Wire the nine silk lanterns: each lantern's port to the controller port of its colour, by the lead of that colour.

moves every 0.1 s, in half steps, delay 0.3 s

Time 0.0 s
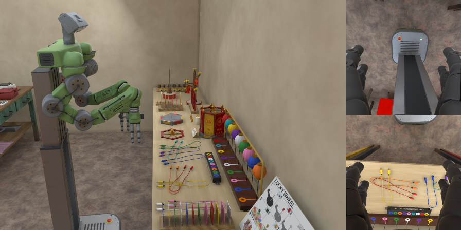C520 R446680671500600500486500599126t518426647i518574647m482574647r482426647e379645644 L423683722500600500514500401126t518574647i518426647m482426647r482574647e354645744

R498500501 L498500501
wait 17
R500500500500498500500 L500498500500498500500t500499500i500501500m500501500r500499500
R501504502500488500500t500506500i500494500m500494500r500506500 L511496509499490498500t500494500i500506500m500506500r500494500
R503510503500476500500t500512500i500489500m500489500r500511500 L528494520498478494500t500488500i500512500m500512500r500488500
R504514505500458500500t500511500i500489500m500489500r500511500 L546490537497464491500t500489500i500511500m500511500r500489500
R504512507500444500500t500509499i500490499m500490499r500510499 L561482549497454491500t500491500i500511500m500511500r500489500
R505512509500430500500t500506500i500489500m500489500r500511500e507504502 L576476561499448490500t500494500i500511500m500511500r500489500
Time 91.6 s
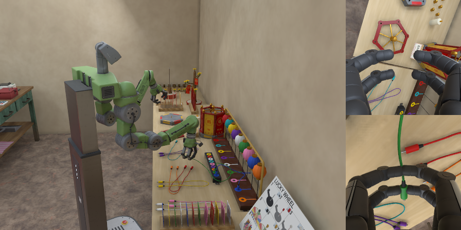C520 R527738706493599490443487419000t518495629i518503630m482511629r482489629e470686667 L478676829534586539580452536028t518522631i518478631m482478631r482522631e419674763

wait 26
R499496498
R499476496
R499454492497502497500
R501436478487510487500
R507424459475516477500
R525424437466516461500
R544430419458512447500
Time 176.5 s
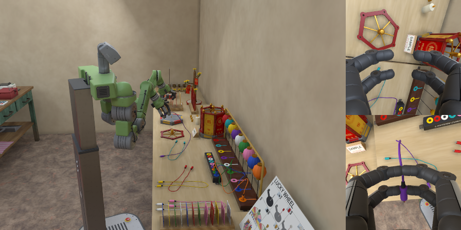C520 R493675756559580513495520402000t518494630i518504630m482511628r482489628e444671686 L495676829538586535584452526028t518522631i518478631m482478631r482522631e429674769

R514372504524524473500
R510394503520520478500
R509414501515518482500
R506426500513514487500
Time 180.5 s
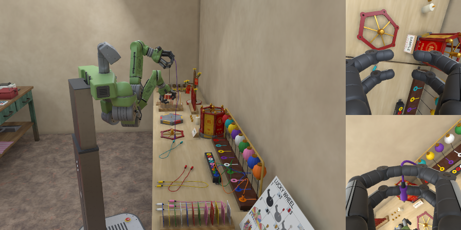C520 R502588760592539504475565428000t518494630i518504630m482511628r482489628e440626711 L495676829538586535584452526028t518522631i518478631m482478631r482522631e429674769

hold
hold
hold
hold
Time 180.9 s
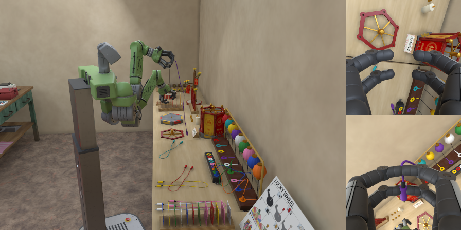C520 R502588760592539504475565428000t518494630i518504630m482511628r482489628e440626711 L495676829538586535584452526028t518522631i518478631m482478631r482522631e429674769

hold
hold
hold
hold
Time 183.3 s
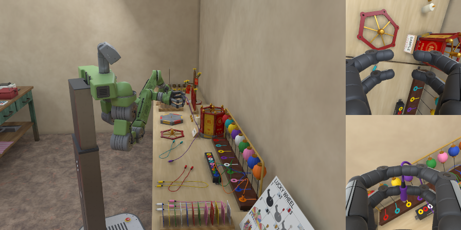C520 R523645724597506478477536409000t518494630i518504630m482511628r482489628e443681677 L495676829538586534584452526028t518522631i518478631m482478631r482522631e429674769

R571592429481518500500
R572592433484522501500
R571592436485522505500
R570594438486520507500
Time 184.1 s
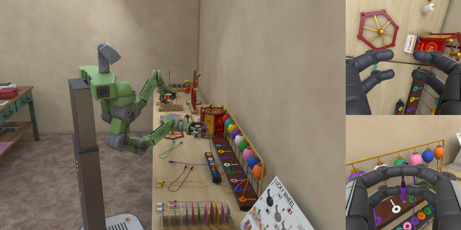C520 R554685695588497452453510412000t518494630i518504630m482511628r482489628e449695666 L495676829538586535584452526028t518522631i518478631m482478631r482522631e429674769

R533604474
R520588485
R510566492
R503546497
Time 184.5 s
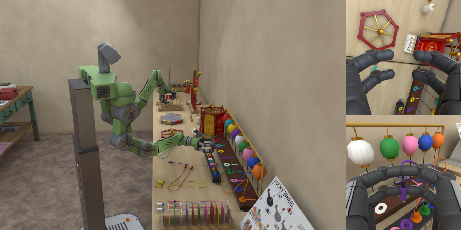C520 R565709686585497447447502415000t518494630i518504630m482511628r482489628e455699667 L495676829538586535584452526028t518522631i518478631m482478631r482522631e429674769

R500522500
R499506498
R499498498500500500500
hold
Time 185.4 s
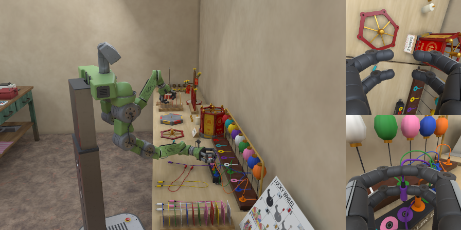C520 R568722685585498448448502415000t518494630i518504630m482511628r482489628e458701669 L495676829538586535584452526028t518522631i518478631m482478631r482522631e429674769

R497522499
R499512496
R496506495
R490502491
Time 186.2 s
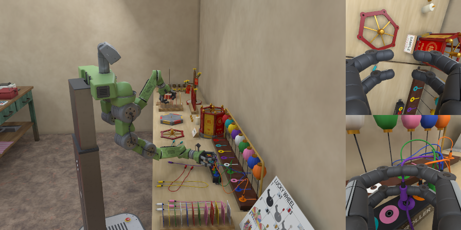C520 R567730685585498448448502415000t518494630i518504630m482510628r482489628e460702671 L495676829538586535584452526028t518522631i518478631m482478631r482522631e429674769

Rr500533471
Rr500534471
R502496499
R506492504
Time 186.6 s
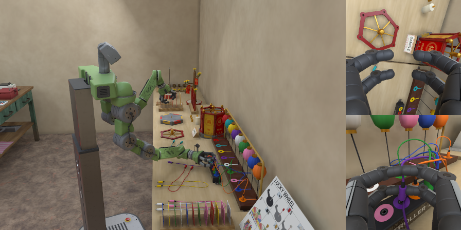C520 R566730684585499448448502415000t518494630i518504630m482509628r482487630e458703669 L495676829538586535584452526028t518522631i518478631m482478631r482522631e429674769

R509490508
R509494508
R504496505
hold
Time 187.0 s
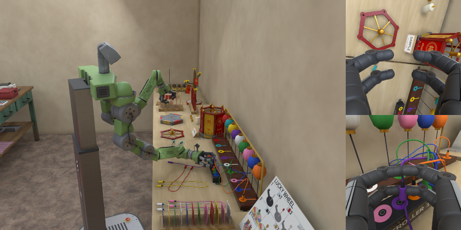C520 R566729684585499448448502415000t518494630i518504630m482509628r482488630e458703669 L495675828538586535584452526028t518522631i518478631m482478631r482522631e429674769

hold
hold
hold
R501500497501500497500
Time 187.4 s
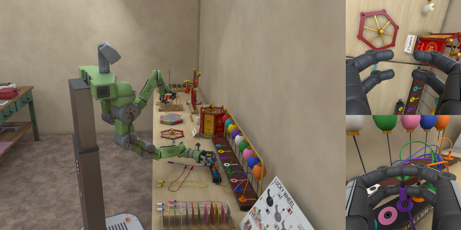C520 R567728685585499448448502415000t518494630i518504630m482509628r482488630e459702670 L495676829538586535584452526028t518522631i518478631m482478631r482522631e429674769

hold
R499502498
R497506499
R497510497
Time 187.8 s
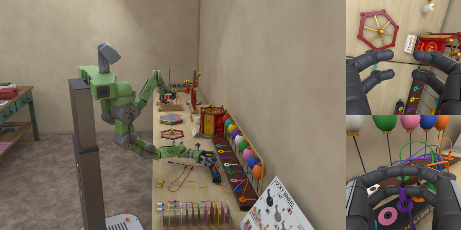C520 R567728685585498448448503415000t518494630i518504630m482509628r482488630e459702670 L495676829538586535584452526028t518522631i518478631m482478631r482522631e429674769

R496506493
R492502490
R490502489
R490502489
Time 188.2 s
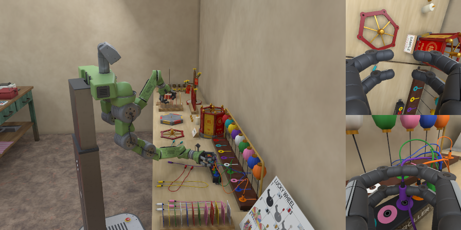C520 R567730685585498448448503415000t518494630i518504630m482509628r482488630e460702670 L495676829538586535584452526028t518522631i518478631m482478631r482522631e429674769

R490502489
R489502487
hold
R499500496
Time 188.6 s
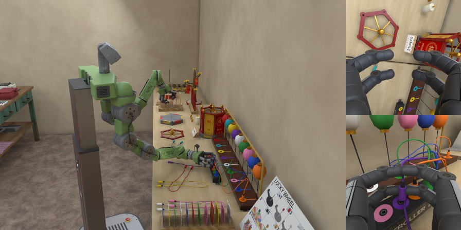C520 R566730684585498448448503415000t518494630i518504630m482509628r482488630e458703669 L495676829538586535584452526028t518522631i518478631m482478631r482522631e429674769

R505496502
R509492508
R510492511
R510494511
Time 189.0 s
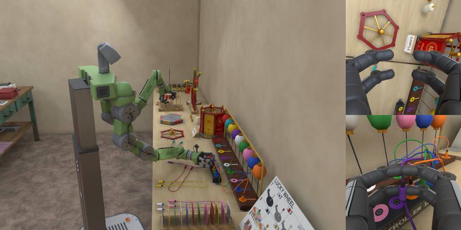C520 R565730682585498448448503415000t518494630i518504630m482509628r482488630e457703668 L495676829538586535584452526028t518522631i518478631m482478631r482522631e429674769

R506496506
hold
hold
hold
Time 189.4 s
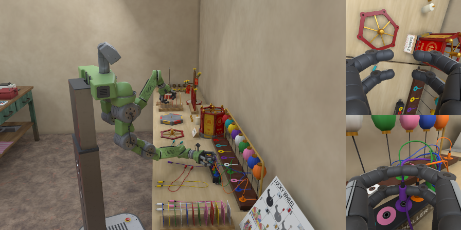C520 R567729685585498448448503415000t518494630i518504630m482509628r482488630e459703670 L495676829538586535584452526028t518522631i518478631m482478631r482522631e429674769

R497502499
R497506499
R497510499
R499512498
R499514496501500502500
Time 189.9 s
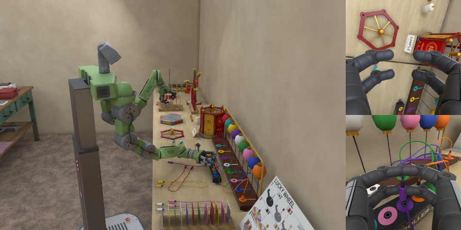C520 R567729685585498448448503415000t518494630i518504630m482509628r482488630e460702670 L495676829538586535584452526028t518522631i518478631m482478631r482522631e429674769

R499520496
R499530496
R497538497
R496538495
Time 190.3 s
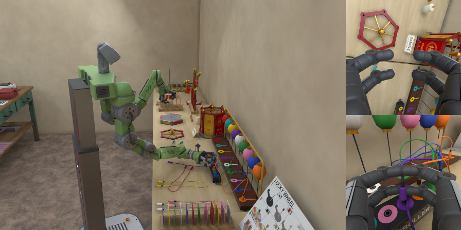C520 R567730685585498448448503415000t518494630i518504630m482509628r482488630e460702671 L495675829538586535584452526028t518522631i518478631m482478631r482522631e429674769

hold
hold
hold
hold
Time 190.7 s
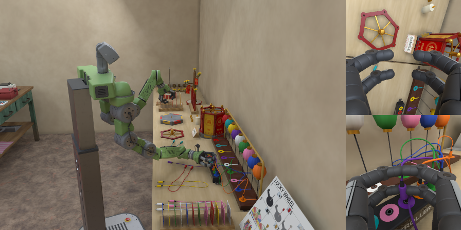C520 R567730686585498448448504415000t518494630i518504630m482510628r482488630e461702672 L494675829539586535584452526028t518522631i518478631m482478631r482522631e429674769

hold
R497528491
R497520491
R497512492
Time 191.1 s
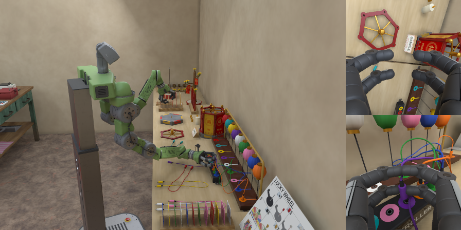C520 R568730686585498448448504415000t518494630i518504630m482509628r482488630e461702672 L494675829539586535584452526028t518522631i518478631m482478631r482522631e429674769

R497506492
R496498493
R496490495
R497482497
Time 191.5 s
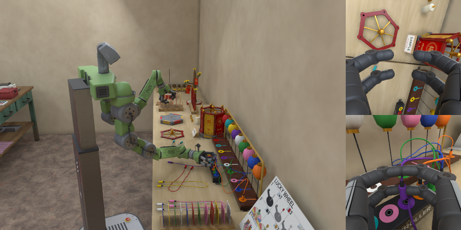C520 R568730686585499448448503415000t518494630i518504630m482509628r482488630e460702671 L495676829538586535584452526028t518522631i518478631m482478631r482522631e429674769

R497478499
hold
R499494498499500498500
hold
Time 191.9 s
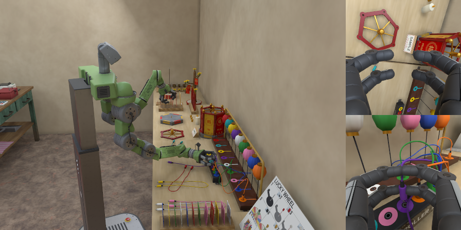C520 R567728685585499448448503415000t518494630i518504630m482509628r482488630e459702670 L495676829538586535584452526028t518522631i518478631m482478631r482522631e429674769

hold
Ri500468469
hold
R496502501503500497500
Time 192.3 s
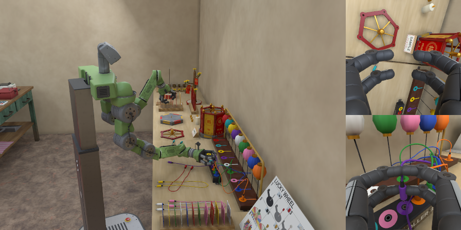C520 R567727685585499448448503415000t518494630i518504630m482509628r482488630e459702670 L495676829538586535584452526028t518522631i518478631m482478631r482522631e429674769

R493506504504500494500
R495508504
R498506501
R499506498
R499508496
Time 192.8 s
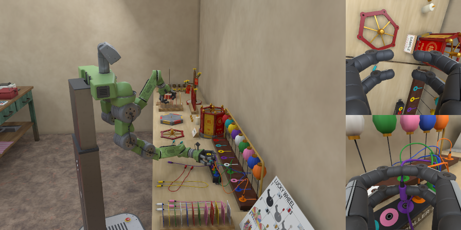C520 R567727686585498448448505415000t518494630i518504630m482509628r482488630e459703670 L495675829538586535584452526028t518522631i518478631m482478631r482522631e429674769

R496506493
R492502490
R491500486
R491498486
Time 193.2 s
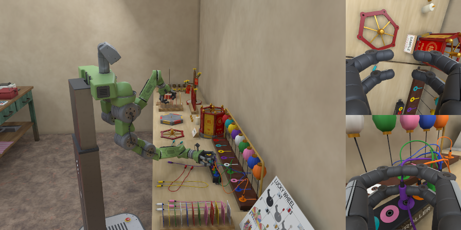C520 R567729686585497448448505415000t518494630i518504630m482509628r482488630e460703670 L495676829538586535584452526028t518522631i518478631m482478631r482522631e429674769

R494498487
R493500486
R491500486
R491502486
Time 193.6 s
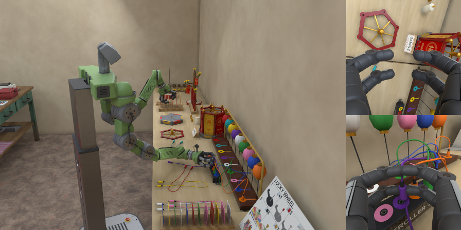C520 R565729684585498448448505415000t518494630i518504630m482509628r482488630e458703669 L495676829538586535584452526028t518522631i518478631m482478631r482522631e429674769

hold
R499498498
R503492508
R507490514
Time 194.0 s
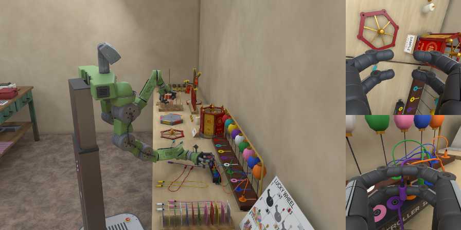C520 R564730681585498448448505415000t518494630i518504630m482509628r482488630e456704666 L495676829538586535584452526028t518522631i518478631m482478631r482522631e429674769

R510490518
R510494518
R506496511
hold
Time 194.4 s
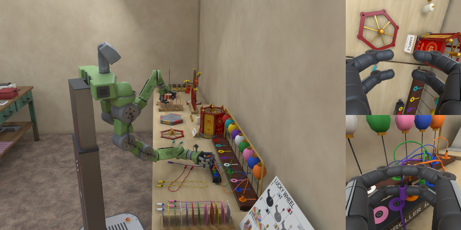C520 R565728682585497448448505415000t518494630i518504630m482509628r482488630e457704667 L495676829538586535584452526028t518522631i518478631m482478631r482522631e429674769

hold
hold
hold
hold
R499500498
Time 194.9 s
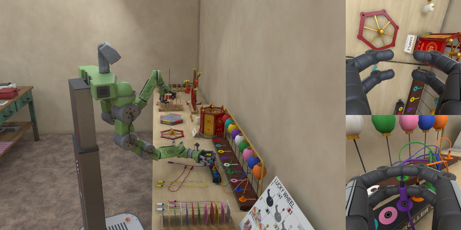C520 R566728685585497448448505415000t518494630i518504630m482509628r482488630e459703670 L495676829538586535584452526028t518522631i518478631m482478631r482522631e429674769

R499504498
R499506498
R499508496
R494504494
R490502489
R487500487
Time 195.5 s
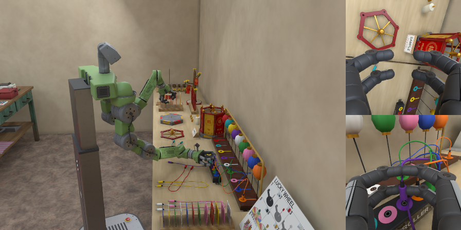C520 R566729685585497448448505415000t518494630i518504630m482509628r482488630e459703670 L495676829538586535584452526028t518522631i518478631m482478631r482522631e429674769

R487498487501502497500
R487500487
R490498489500500500500
R493498492
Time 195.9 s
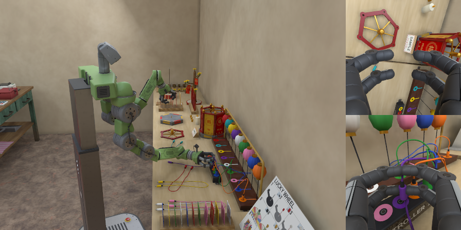C520 R565729683585498448448505415000t518494630i518504630m482509628r482488630e457704668 L495676829538586535584452526028t518522631i518478631m482478631r482522631e429674769

hold
R506496504
R512490511
R515490514
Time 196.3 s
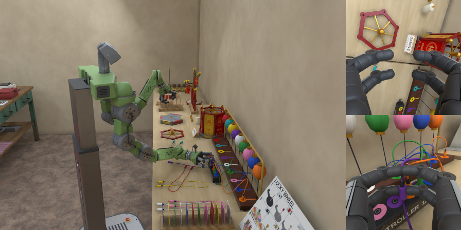C520 R563729682585497447448506415000t518494630i518504630m482509628r482488630e455704666 L495676829538586535584452526028t518522631i518478631m482478631r482522631e429674769

R513494514
hold
R501498502
hold
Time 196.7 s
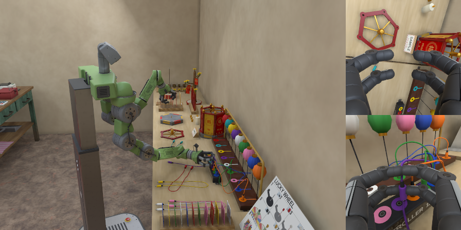C520 R565728683585497447447506415000t518494630i518504630m482509628r482488630e457703668 L495676829538586535584452526028t518522631i518478631m482478631r482522631e429674769

hold
hold
R499504498
R499508498
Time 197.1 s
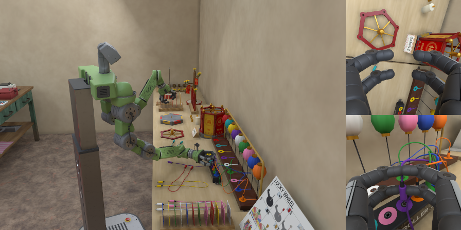C520 R566728685585497447447506415000t518494630i518504630m482509628r482488630e459703670 L495676829538586535584452526028t518522631i518478631m482478631r482522631e429674769

R499512498
R499512498
R499512498
R499516498
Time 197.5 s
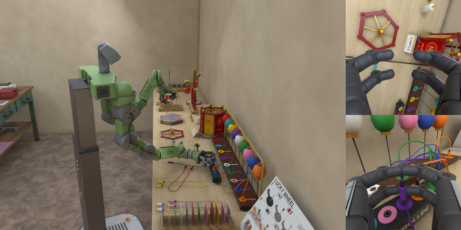C520 R566729685585497447447506415000t518494630i518504630m482509628r482488630e459703670 L495676829538586535584452526028t518522631i518478631m482478631r482522631e429674769

R499522498
R499526498
R499524496
hold
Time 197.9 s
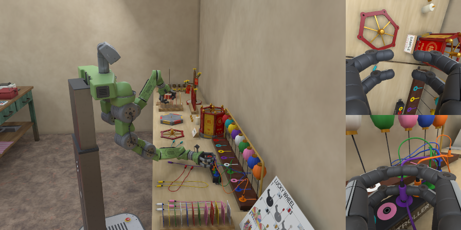C520 R566731685585497447448506415000t518494630i518504630m482509628r482488630e460703671 L495675829538586535584452526028t518522631i518478631m482478631r482522631e429674769

hold
R497522497
R497526497
R496528495
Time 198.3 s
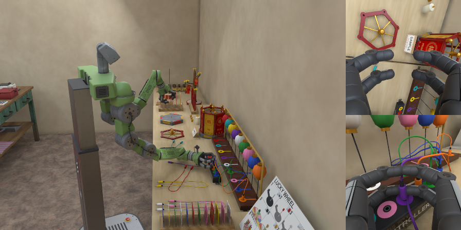C520 R567732685585497447448506415000t518494630i518504630m482510628r482488630e461703671 L495675829538586535584452526028t518522631i518478631m482478631r482522631e429674769

R496528495
hold
R498528494
hold
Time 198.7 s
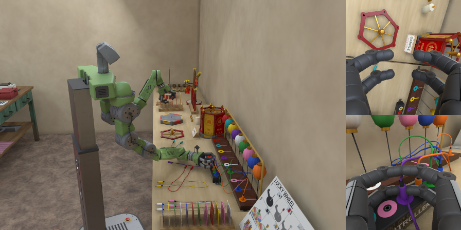C520 R566732685585497448448507415000t518494630i518504630m482510628r482488630e461703672 L494675828538586535584452526028t518522631i518478631m482478631r482522631e429674769

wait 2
R498520494
R498512494
R498506494
R497500497
